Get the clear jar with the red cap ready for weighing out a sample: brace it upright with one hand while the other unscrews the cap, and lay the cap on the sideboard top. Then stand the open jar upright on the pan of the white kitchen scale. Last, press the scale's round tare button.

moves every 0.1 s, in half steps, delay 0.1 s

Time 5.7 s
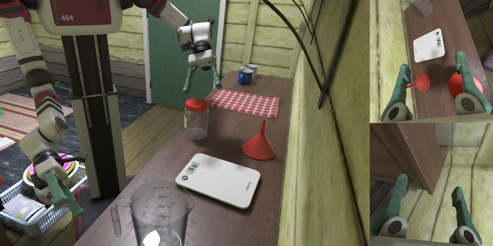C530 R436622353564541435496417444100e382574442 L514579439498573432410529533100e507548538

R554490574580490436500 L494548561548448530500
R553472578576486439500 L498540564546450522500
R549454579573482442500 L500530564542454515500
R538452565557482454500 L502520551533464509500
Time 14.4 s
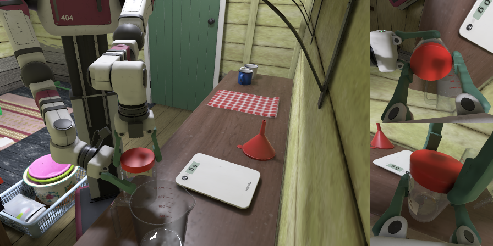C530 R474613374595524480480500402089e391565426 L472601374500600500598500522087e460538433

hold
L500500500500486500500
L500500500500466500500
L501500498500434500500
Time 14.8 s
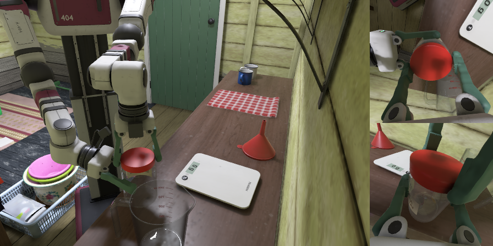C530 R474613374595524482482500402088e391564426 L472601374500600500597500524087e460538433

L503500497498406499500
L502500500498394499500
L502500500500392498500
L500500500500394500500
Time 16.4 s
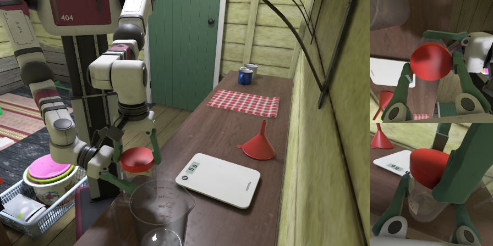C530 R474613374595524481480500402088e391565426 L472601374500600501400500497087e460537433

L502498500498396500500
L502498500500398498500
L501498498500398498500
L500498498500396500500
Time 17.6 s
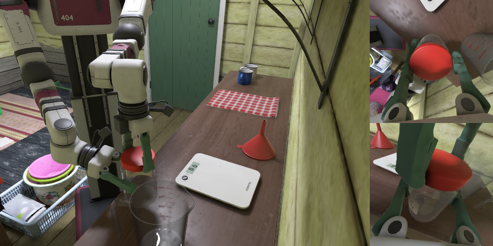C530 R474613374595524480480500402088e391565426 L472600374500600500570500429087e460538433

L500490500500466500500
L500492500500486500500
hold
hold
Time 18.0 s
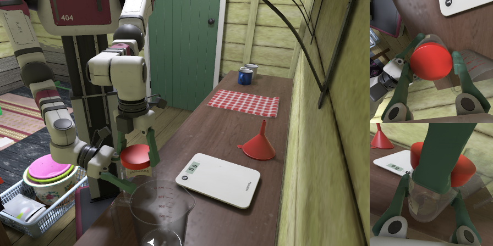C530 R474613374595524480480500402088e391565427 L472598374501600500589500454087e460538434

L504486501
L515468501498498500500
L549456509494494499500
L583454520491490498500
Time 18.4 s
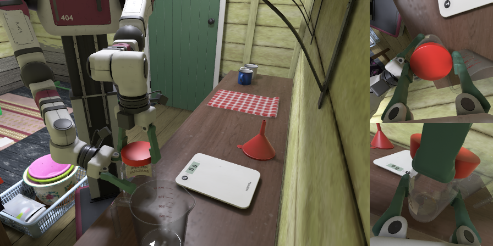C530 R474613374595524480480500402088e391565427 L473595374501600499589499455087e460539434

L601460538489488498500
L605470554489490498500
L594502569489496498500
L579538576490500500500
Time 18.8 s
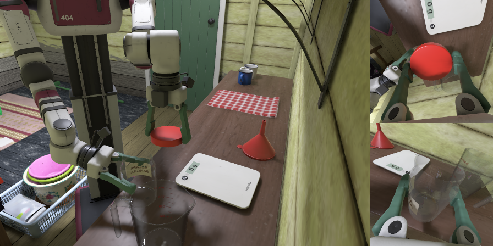C530 R474613374595524480480500402088e391565427 L493586382502600491592495462087e472549442

L557568577495500503500
L539586579499500506500
L528590584503500505500
L521584590505496503500
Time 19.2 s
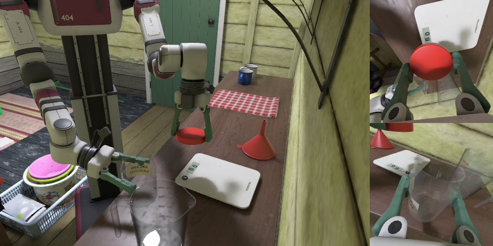C530 R474613374595524480480500402088e391565427 L507599399500599486593495463087e480563458

L517574599507494503500
L515564607509492502500
L514554614510492500500
L511544617512492499500
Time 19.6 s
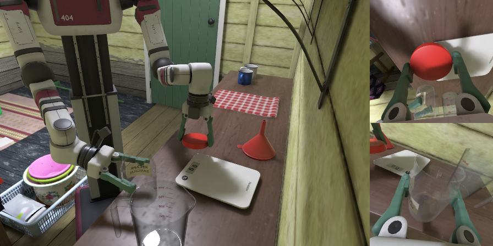C530 R474613374595524480480500402088e391565427 L511616421498600490594499466087e480573477

L509536609514492497500
L505532593512492497500
L501534559508494498500
L500536527504494499500
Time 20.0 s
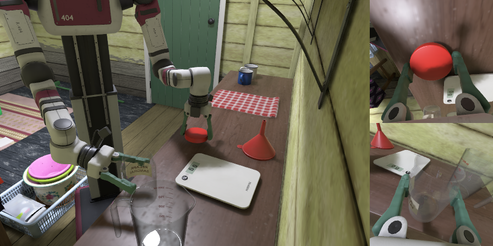C530 R474613374595524480480500402088e391565426 L513625446500600499596500473087e478577497

L500530508
L500520500500498500513
hold
L500502500
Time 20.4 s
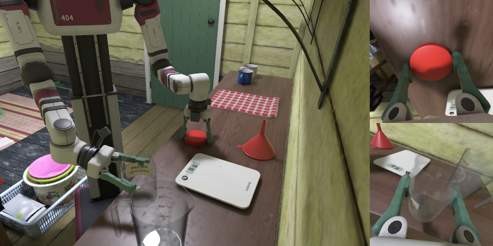C530 R474613374595524480480500402088e391565427 L513631448500600500597500475087e477578498

hold
hold
hold
hold
hold
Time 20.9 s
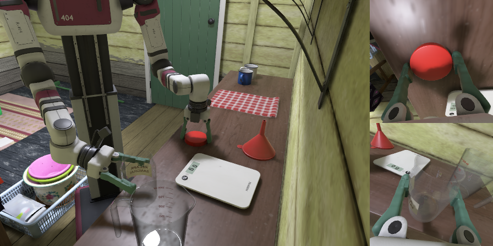C530 R474613374595524480480500402088e391565427 L513631448500600500597500475090e477578498

hold
hold
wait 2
L500484498
L498466490498502500500
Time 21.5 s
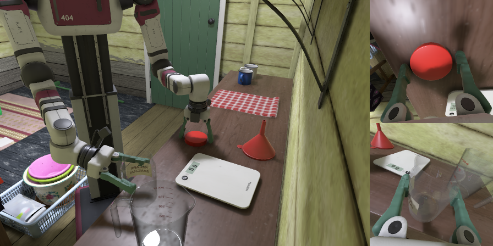C530 R474613374595524480480500402088e391565427 L513631448500600500597500475100e477578498

L491454459488508501500
L482448422478514503500
L474446397474518504500
L470446388474520504500
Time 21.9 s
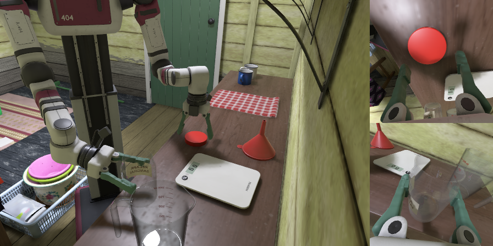C530 R474613374595524480480500402088e391565426 L510622439499600491595498470100e478577494

L468446386476522503500
L466448389481526505500
L465448391487530507500
L463448392496532507500
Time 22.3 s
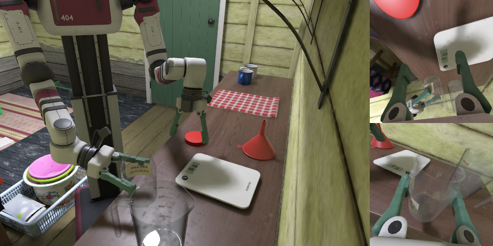C530 R474613374595524480480500402088e391565427 L504610415493597475589494454100e477574479

L460446396506534507500
L453444402514534507500
L439444412520528506500
L426450421521520501500
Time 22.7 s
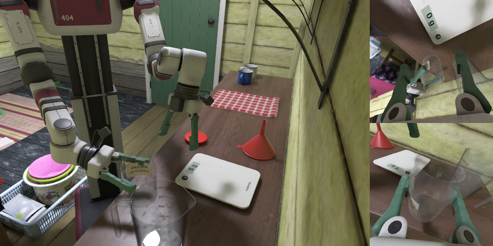C530 R474613374595524480480500402088e391565427 L494598392482597482574501433100e479561455

L414478432509500496500
L411508443496484491500
L432534462490480490500
L460544478488484494500
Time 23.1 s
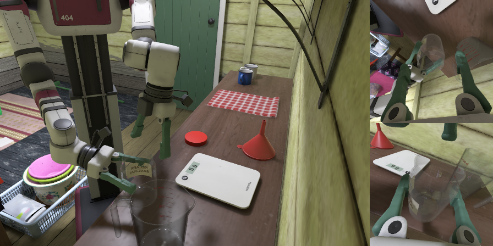C530 R474613374595524480480500402088e391565427 L476593376483598490573505431100e468548440

L484542491
R502500501502500500512 L500530498496498499471
L502516501
L500506500500500500500
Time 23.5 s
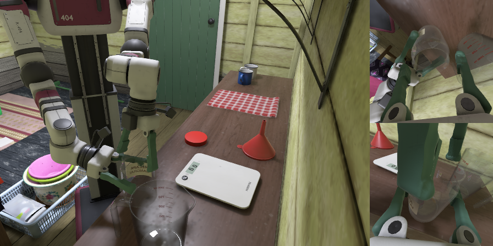C530 R474613374595524480480500402088e391565427 L471601373487598484577500437100e462550441

R500500500500500500500
hold
L502500501
hold
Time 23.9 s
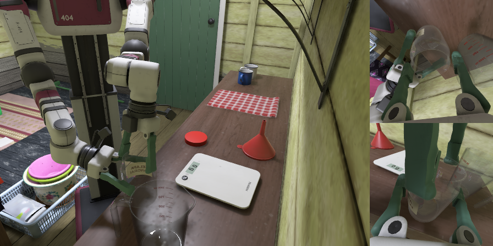C530 R474613374595524481480500402100e391565427 L471602373487598484577500437083e462550441

hold
hold
hold
L500500500500500500492
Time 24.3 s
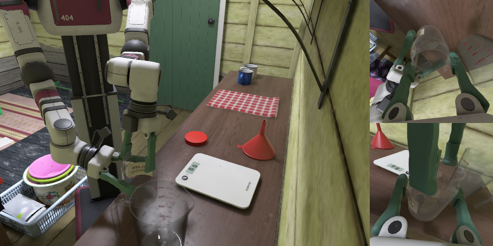C530 R474613374595524481480500402100e391565426 L471602373487598484577500437076e462550441

hold
L500500500500500500504
hold
hold
hold
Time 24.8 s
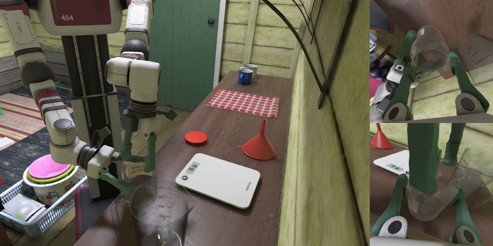C530 R474613374595524480480500402100e391565426 L471602373487598484577500437075e462550441

hold
hold
R492498502
R479498505 L500498500
R455496510 L500484500
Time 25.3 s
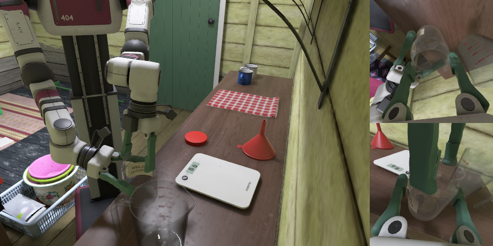C530 R473613374595524481480500402100e391566427 L471602373487598484577500437075e462550441

R433494513 L504468501500498500500
R422492516 L525464509500494500500
R426492517 L549468515500488500500
R445494513 L579478523500482502500
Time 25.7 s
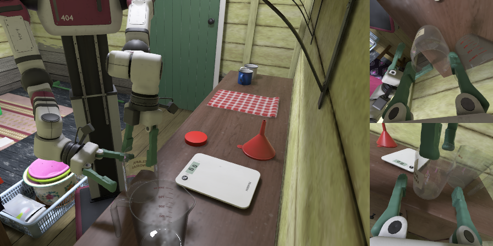C530 R460612376595524480480500402100e382573438 L474597374488598484579500438075e463550441

R469496507 L605490527500476500500
R488498503 L615498529500474500500
R498500500 L616498531500474500500
L614496531500474500500
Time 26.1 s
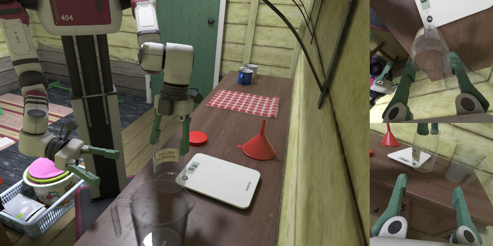C530 R452611378595524480480500402100e376576443 L494594379490598482588500452075e476552445

L612494530500474498500
L608492531500474498500
L601494528500476498500
L574496520500482500500
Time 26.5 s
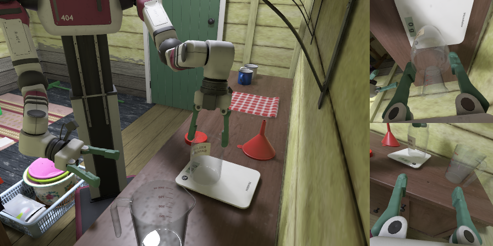C530 R452611378595524481480500402100e376576443 L519593386494598480596500470075e492549450

L544498512500488500500
R500500500 L520498506
L507498503
L502498500
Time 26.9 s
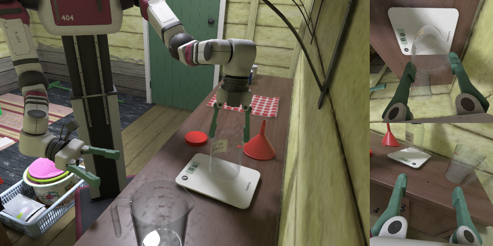C530 R452611378595524481480500402100e376576443 L531592390495598479598500480075e498546451

hold
hold
hold
L498508500
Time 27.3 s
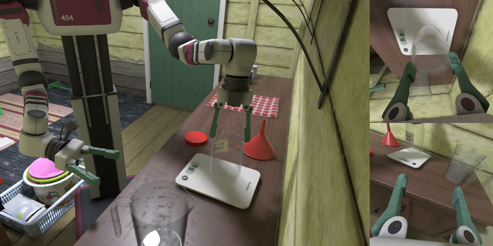C530 R452611378595524480480500402100e376576443 L531592389496598479598500480075e498545451

L498518500
L500522500
L502520500
L500516500
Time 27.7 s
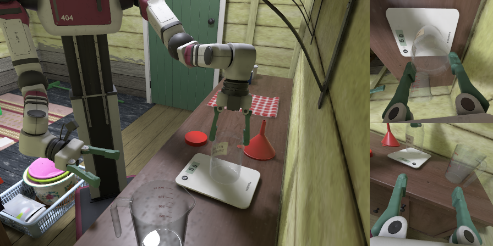C530 R452611378595524480480500402100e376576443 L531595389496598480598500480075e497546451

L500510500500500500525
L500506500
hold
L500504500
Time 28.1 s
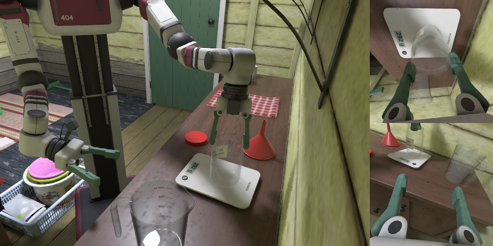C530 R452611378595524480480500402100e376576443 L531598389496598479598500480076e497545450

hold
hold
hold
hold
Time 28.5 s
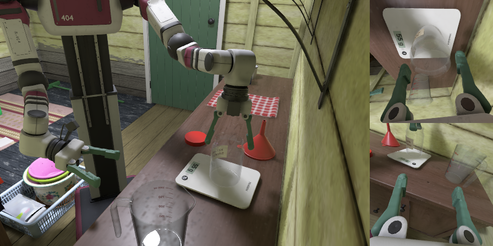C530 R452611378595524481480500402100e376576443 L531598389496598480598500480100e497546450

hold
hold
L500482500
L493462497501506498460
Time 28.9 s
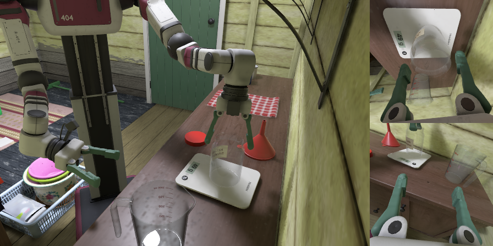C530 R452611378595524481480500402100e376576443 L531598389496598480598500480100e497546450

L470442484504530489460
L442432470505560478460
L421440461508582473460
L410464459515594474460
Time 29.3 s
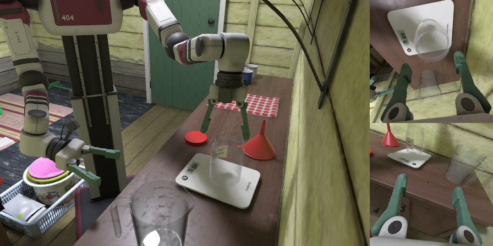C530 R452611378595524481480500402100e376576443 L525587386500598482590493458092e494545447

L421518467520594479460
L440572479521590485460
L461604501520582489460
L478616519516574490460
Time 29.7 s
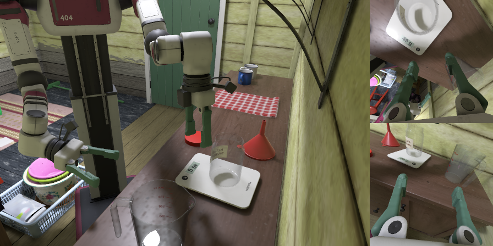C530 R451611378595524480480500402100e376576443 L508590379507600493540491409057e480541438

L487614534509578486460
L493602539504582483461
L497570533500564484500
L501536522499542488500
